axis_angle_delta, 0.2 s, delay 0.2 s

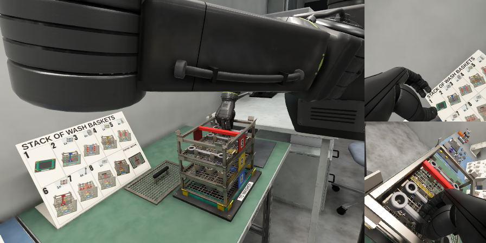R 370 -136 199, 1 -21 -98, 0 98 -21, 8, tips 13 29 105, 20 49 105, 6 49 105, -8 36 47, -18 35 43. L 560 279 435, 37 0 -93, -93 0 -37, 26, tips 13 -20 104, 20 -58 106, 5 -58 105, -8 -34 56, -18 -33 50. Base. Camera 44 579 502, 59 -75 -31, -80 -59 -8

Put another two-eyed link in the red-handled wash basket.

right position: 0.0 -0.1 -1.5; gripper: 0.0; thumb: 0.1 1.2 -0.4; index: -0.2 -0.5 -0.2; middle: -0.1 -0.7 -0.3; ring: 0.0 0.0 0.0; little: 0.0 0.0 0.0
left position: 0.0 0.0 0.0; gripper: 2.5; thumb: 0.0 0.0 0.1; index: 0.0 0.0 0.0; middle: 0.0 0.0 0.0; ring: 0.0 0.0 0.0; little: 0.1 0.1 0.0
base: 0.0 0.0 0.0
